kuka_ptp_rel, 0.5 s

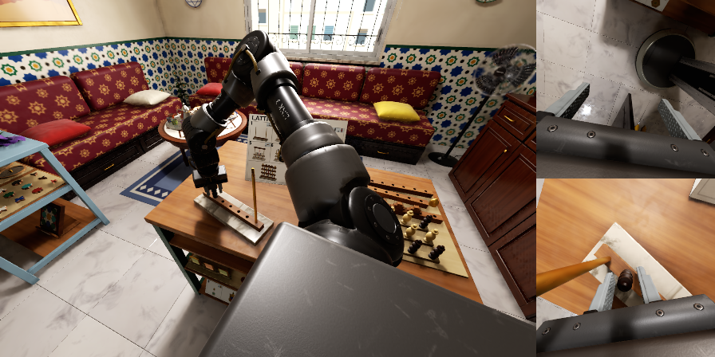R joints -57 140 23 105 -45 -1 9, 533 -455 854, 19 -18 -97, -69 -73 0, 36. L joints 140 8 -123 129 -41 25 130, 377 87 1009, 0 0 -100, -98 -22 0, 110. Torso joints 668. Base. Head -62 40. Camera 91 -75 1374, 36 -68 -64, -88 -47 0

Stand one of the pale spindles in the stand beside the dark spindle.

R: PTP_REL {A1 16.66, A2 -3.96, A3 -3.39, A4 7.43, A5 -7.26, A6 6.78, A7 -1.99}
L: PTP_REL {A1 0.00, A2 -0.11, A3 0.04, A4 -0.12, A5 -0.01, A6 0.09, A7 0.03}
